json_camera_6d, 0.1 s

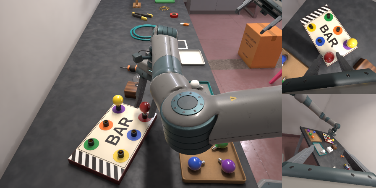R 465 -313 940, -76 58 -29, -64 -72 26, 128. L 12 54 791, -23 87 44, -66 -47 59, 62. Camera 603, -1 -78 -63
{"right": {"position": [0.465, -0.313, 0.940], "rotation": [0.062, -0.385, -0.921, -0.642, -0.722, 0.258], "gripper": 0.128}, "left": {"position": [0.012, 0.054, 0.791], "rotation": [-0.714, 0.156, -0.683, -0.663, -0.466, 0.586], "gripper": 0.062}}

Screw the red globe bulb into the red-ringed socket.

{"right": {"position": [0.465, -0.313, 0.940], "rotation": [0.064, -0.384, -0.921, -0.641, -0.723, 0.257], "gripper": 0.128}, "left": {"position": [0.013, 0.054, 0.790], "rotation": [-0.284, 0.384, -0.879, -0.956, -0.178, 0.231], "gripper": 0.062}}
